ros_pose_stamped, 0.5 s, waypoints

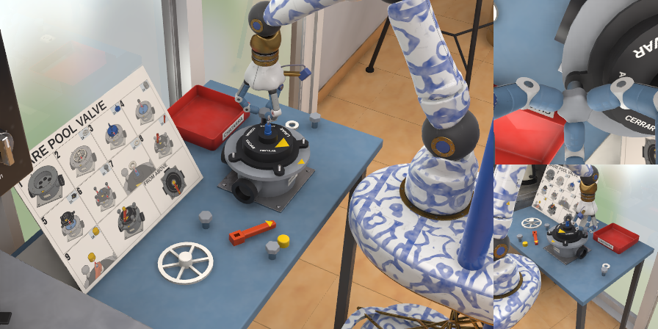R 491 -15 129, 0 -1 -100, 9 100 -1, 23, tips 0 -20 132, 17 9 132, -17 9 131. Base. Camera -188 1262 1195, 38 -66 -64, -87 -49 0
pose: {position: {x: 0.4912, y: -0.0155, z: 0.1292}, orientation: {x: 0.043, y: 0.999, z: -0.003, w: 0.000}}
gripper: {position: 0.0230}
thumb: {thumb_x: 0.0000, thumb_y: -0.0200, thumb_z: 0.1316}
index: {index_x: 0.0170, index_y: 0.0091, index_z: 0.1321}
middle: {middle_x: -0.0173, middle_y: 0.0086, middle_z: 0.1315}
base: {forward: 0.0000, left: 0.0000, turn_left: 0.000}

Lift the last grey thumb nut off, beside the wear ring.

pose: {position: {x: 0.4910, y: -0.0155, z: 0.1303}, orientation: {x: -0.513, y: 0.858, z: -0.001, w: -0.002}}
gripper: {position: 0.0080}
thumb: {thumb_x: 0.0000, thumb_y: -0.0148, thumb_z: 0.1287}
index: {index_x: 0.0074, index_y: 0.0033, index_z: 0.1261}
middle: {middle_x: -0.0084, middle_y: 0.0050, middle_z: 0.1260}
base: {forward: 0.0000, left: -0.0001, turn_left: 0.000}
